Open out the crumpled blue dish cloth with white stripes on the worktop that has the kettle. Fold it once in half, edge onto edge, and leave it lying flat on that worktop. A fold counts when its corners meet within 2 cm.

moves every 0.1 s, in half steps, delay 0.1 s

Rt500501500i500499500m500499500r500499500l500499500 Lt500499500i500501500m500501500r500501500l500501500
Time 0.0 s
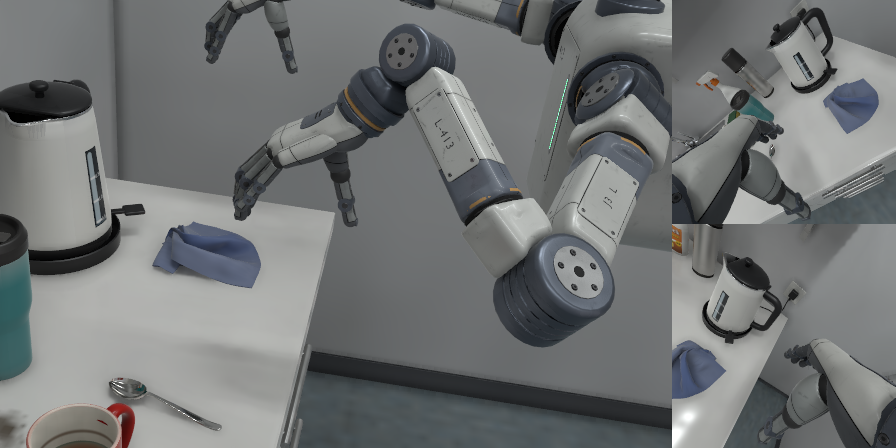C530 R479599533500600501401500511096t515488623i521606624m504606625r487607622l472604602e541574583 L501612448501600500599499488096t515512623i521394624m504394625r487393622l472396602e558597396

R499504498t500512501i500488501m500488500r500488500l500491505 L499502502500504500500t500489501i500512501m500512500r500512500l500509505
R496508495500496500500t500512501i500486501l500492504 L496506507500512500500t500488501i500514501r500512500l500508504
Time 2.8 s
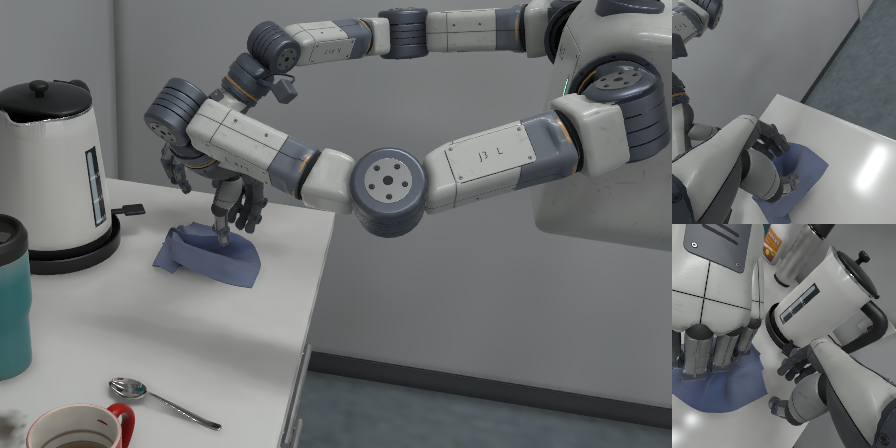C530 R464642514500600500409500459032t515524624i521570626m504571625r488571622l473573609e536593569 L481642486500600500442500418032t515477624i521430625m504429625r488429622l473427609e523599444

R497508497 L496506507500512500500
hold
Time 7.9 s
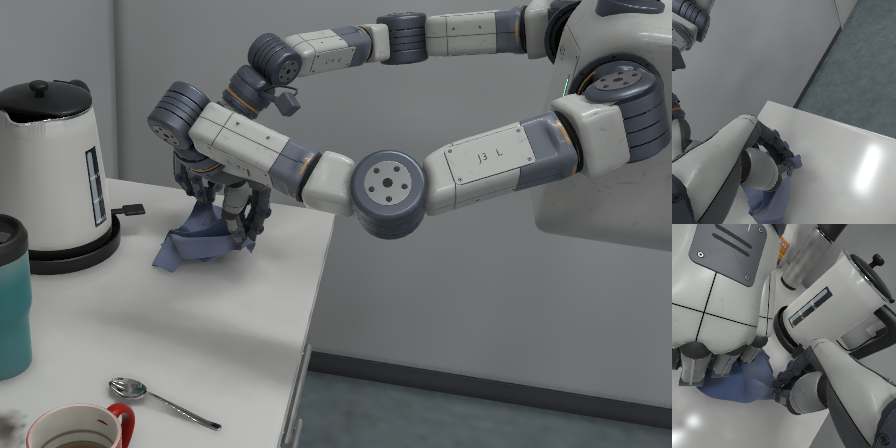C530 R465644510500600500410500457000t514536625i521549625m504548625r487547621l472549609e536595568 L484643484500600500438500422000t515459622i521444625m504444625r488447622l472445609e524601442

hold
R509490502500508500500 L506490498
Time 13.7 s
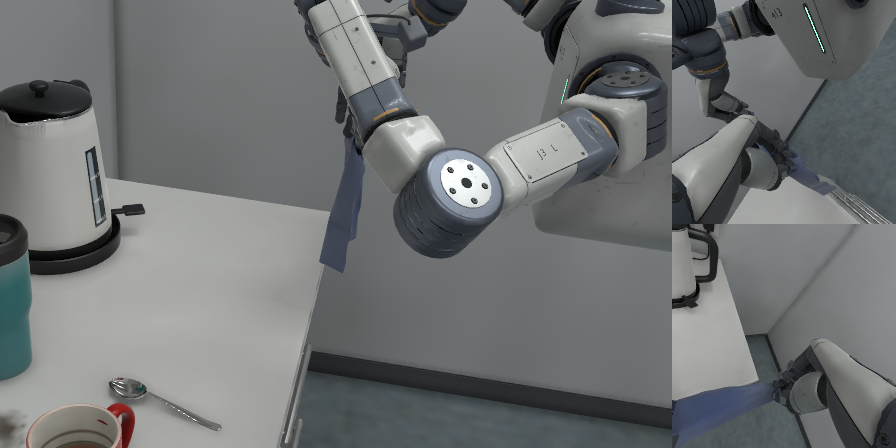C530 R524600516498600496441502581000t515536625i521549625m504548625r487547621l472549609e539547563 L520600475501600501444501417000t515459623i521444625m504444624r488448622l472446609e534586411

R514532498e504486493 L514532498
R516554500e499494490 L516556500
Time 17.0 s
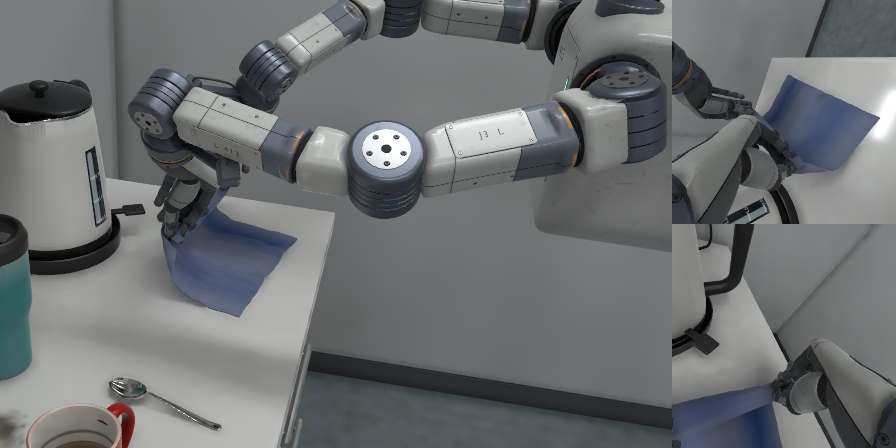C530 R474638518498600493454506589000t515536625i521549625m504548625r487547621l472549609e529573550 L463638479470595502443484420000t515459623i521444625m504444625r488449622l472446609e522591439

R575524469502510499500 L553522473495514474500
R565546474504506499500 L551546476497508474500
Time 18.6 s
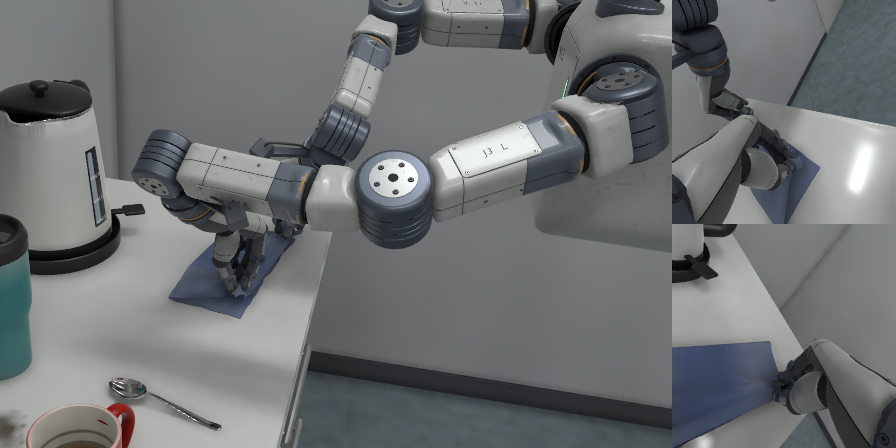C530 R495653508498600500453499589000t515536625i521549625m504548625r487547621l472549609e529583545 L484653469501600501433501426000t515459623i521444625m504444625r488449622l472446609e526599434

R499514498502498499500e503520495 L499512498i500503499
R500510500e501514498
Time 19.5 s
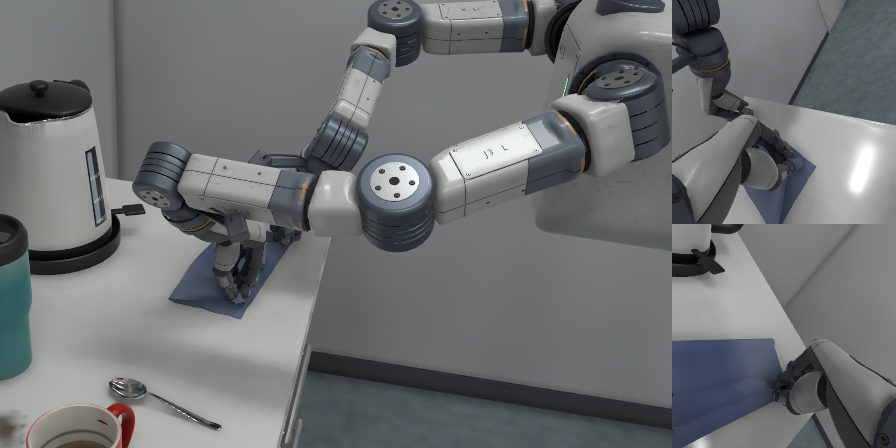C530 R495655508499600501452498588000t515536625i521549625m504550625r487550622l471552610e530585545 L484655468501600501433502426002t515460623i521443625m504443625r487446622l472443610e526599434

Rt500486500i500520500m500519501r500515500l501517499 Lt500515501i500488500m500488500r501487500l501489499
Ri500513499m500512499r501508499l501507499 Lt500509500i500493500m500493500r501492499l501493499
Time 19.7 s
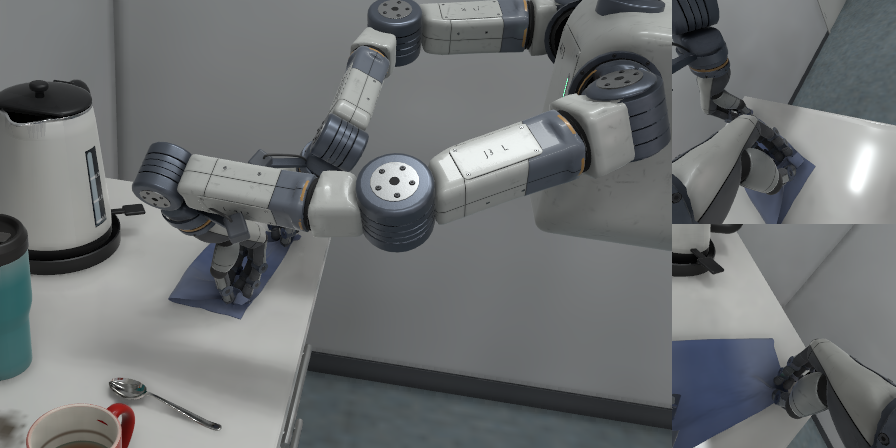C530 R495655508499600501452498588019t515529624i521563626m504563626r487564622l471568610e530585545 L484655468501600501433502426023t515472625i521433626m504434625r487433623l472433610e526599434

Rr501505499l501503499 Lr500497499l500495499
Ll500496500
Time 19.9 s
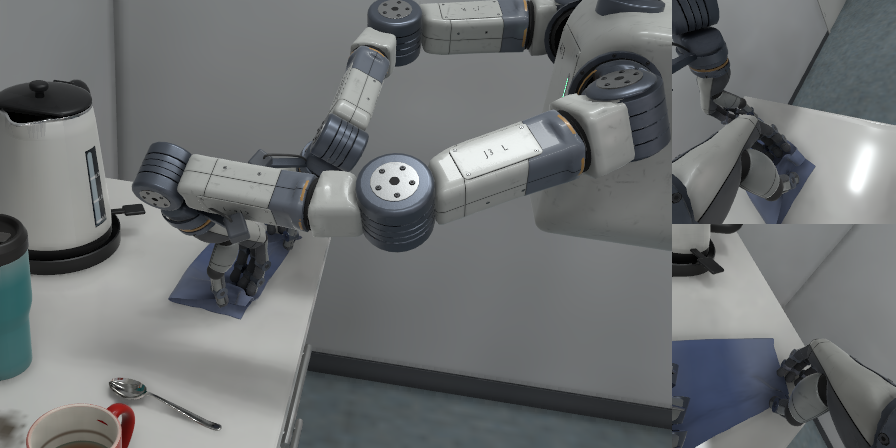C530 R495655508499600501452498588033t515523624i521570625m504570625r487568622l472571610e530585545 L484655468501600501433502426032t515477624i521429625m504429625r488429622l473430609e526599434

Rr500503500 Ll500497500
Rl500501500
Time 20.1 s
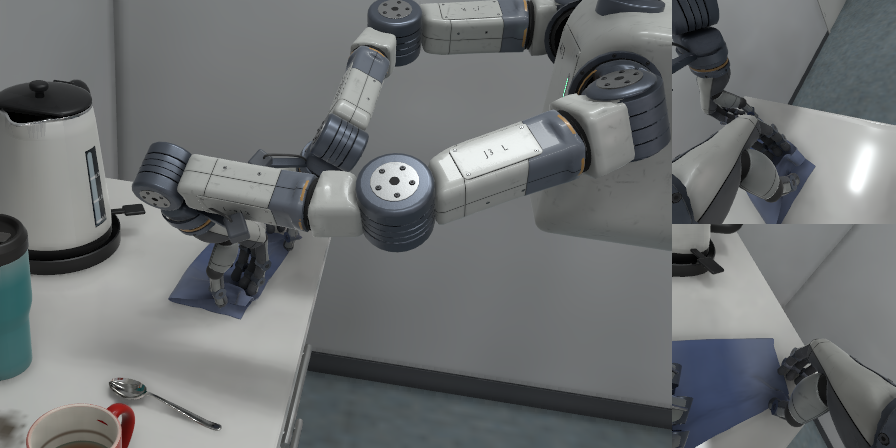C530 R495655508499600501452498588034t515522624i521571625m504571625r488571621l472573609e530585545 L484655468501600501433502426033t515477624i521429625m504429625r487428622l472427609e526599434

Re501508502
hold
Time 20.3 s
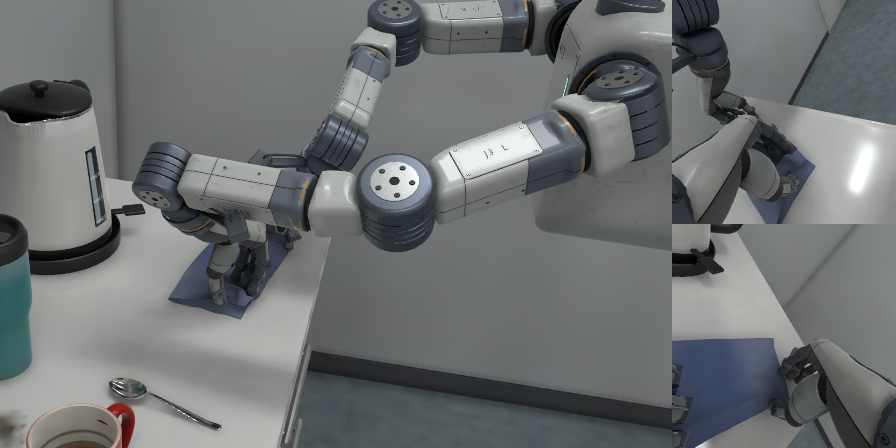C530 R495655508499600501452498588035t515522624i521571625m504572625r488572621l472573609e530586545 L484655468501600501433502426033t515478624i521429625m504429625r487428622l472426609e526599434

R501502502e501510504 L499500498
R501500502e502512506
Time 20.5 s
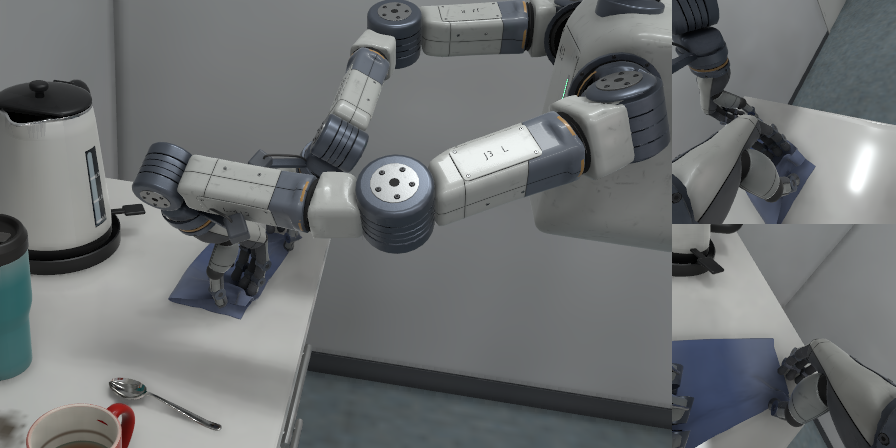C530 R495655508499600502452498588035t515522624i521572625m504572625r488572621l472574609e530587545 L484655468501600501433502426033t515478624i521429625m504429625r487428622l472426609e526600434

R501500502e504516505 L499500498
R501500502
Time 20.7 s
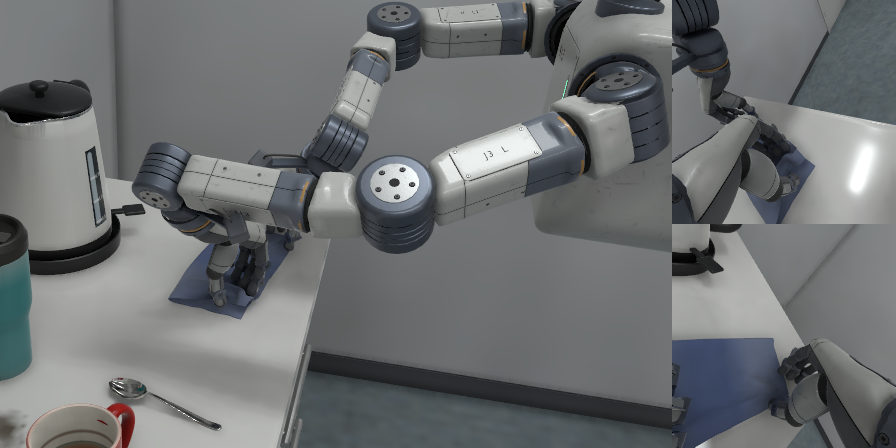C530 R495655508499600501452498588035t515522624i521572625m504572625r488572621l472574609e530589546 L484655468501600501433502426033t515478624i521429625m504429625r487428622l472426609e526599434

L499500498
hold
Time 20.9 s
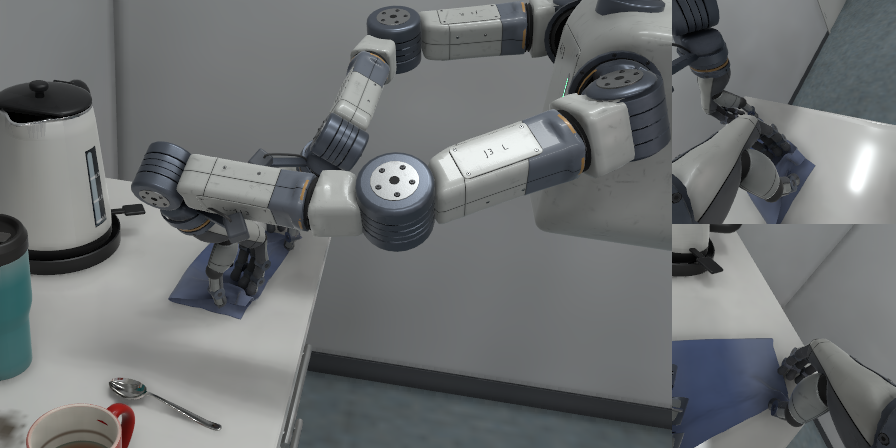C530 R495655508499600501452498588035t515522624i521572625m504572625r488572621l472574609e530589546 L483655468501600501433502426033t515478624i521429625m504429625r487428622l472426609e526599434

R501500502 L499500498
hold
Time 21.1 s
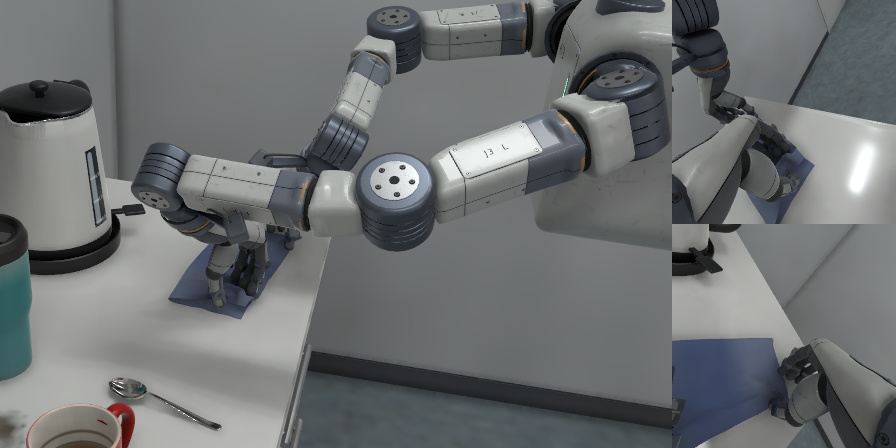C530 R496655508499600501452498588035t515522624i521572625m504572625r488572621l472574609e530589546 L483655467501600501433502426033t515478624i521429625m504429625r487428622l472426609e526599434

L499500498
hold
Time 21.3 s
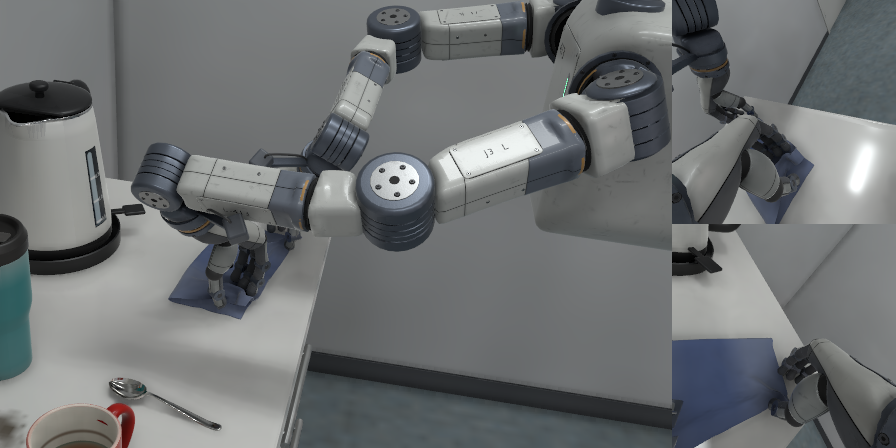C530 R496655509499600501452498588035t515522624i521572625m504572625r488572621l472574609e530589546 L483655467501600501433502426033t515478624i521429625m504429625r487428622l472426609e526599434

hold
hold
R501492502497498503500 L500488500505498495500
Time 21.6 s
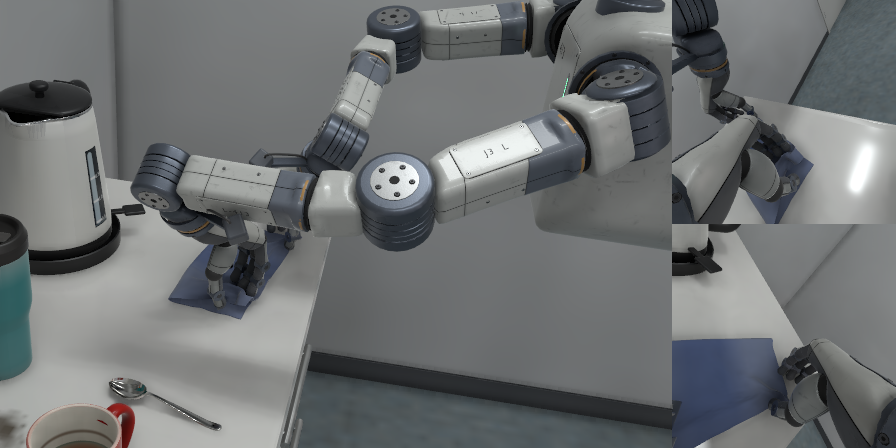C530 R496655509499600501452498588035t515522624i521572625m504572625r488572621l472574609e530589546 L483655467501600501433502426033t515478624i521429625m504429625r487428622l472426609e526599434

R499484502493494506500 L502478501510494491500
R494486500 L514478505512492491500
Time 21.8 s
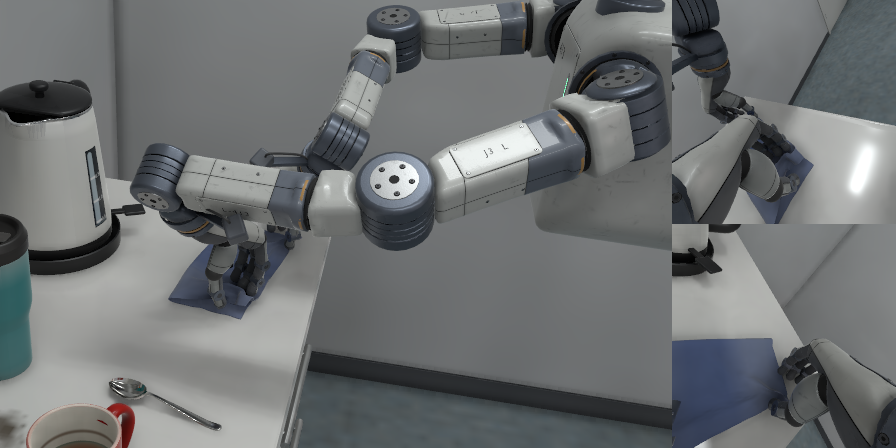C530 R496654509497600500451499587035t515522624i521572625m504572625r488572621l472574609e530588549 L483653467503600504434505425033t515478624i521429625m504429625r487428622l472426609e525598435

R491492496497498503500 L523488508512490491500
R488498495 L525494510510490491500
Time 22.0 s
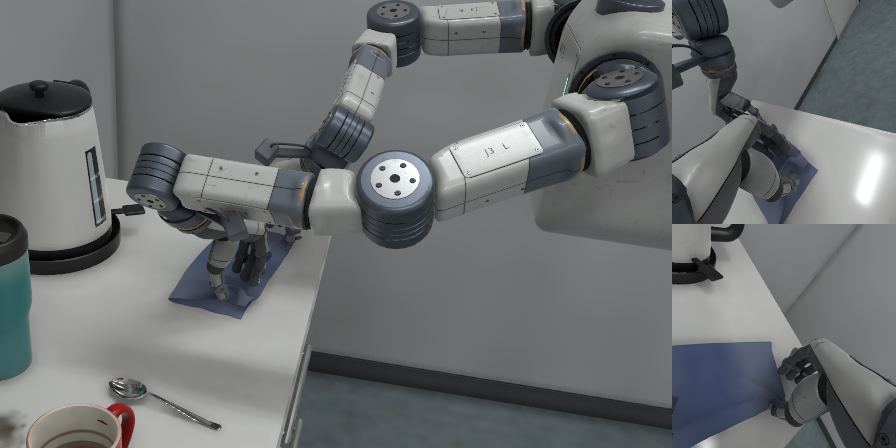C530 R495653509496600498450500587035t515522624i521572625m504572625r488572621l472574609e530587549 L485651468506599509437511423033t515478624i521429625m504429625r487428622l472426609e527600432

R489500497 L524496510509492494500
L514498506505496496500
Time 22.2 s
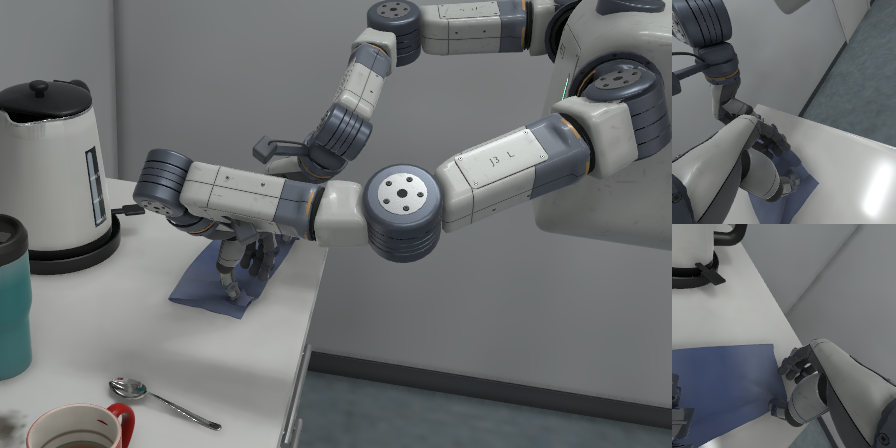C530 R493653508495600497450500587035t515522624i521572625m504572625r488572621l472574609e530587549 L488650469509599512440515421033t515478624i521429625m504429625r487428622l472426609e529602429

hold
hold
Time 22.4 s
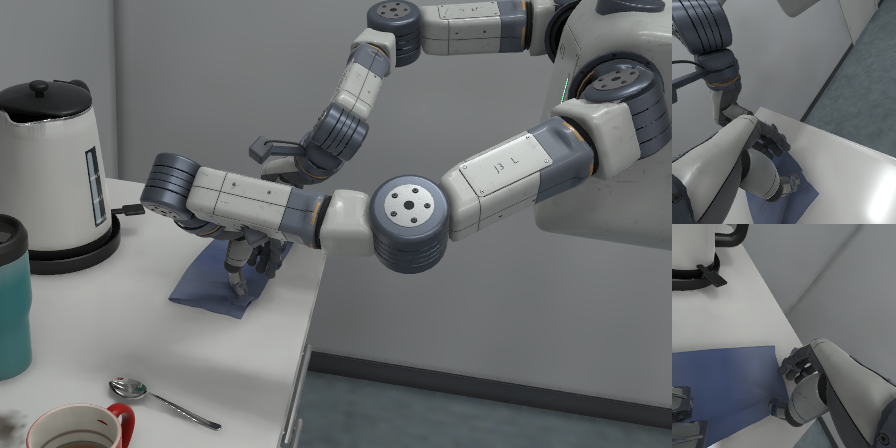C530 R493653508495600498450500587035t515522624i521572625m504572625r488572621l472574609e530587548 L490650470510599514441517421033t515478624i521429625m504429625r487428622l472426609e529602428

R498506501 L500506500
R498510501 L499510498
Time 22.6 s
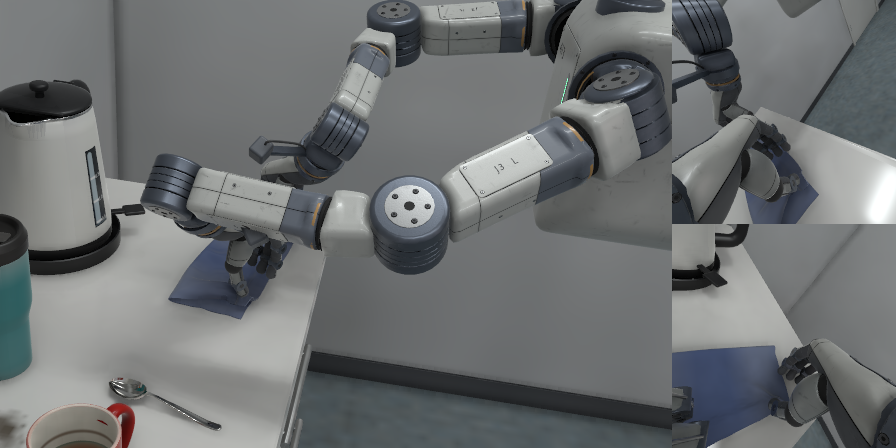C530 R493653508495600497450500587035t515522624i521572625m504572625r488572621l472574609e530587548 L490650470510599514441517421033t515478624i521429625m504429625r487428622l472426609e529602428

R500510500 L501514498
R502510499 L501514498
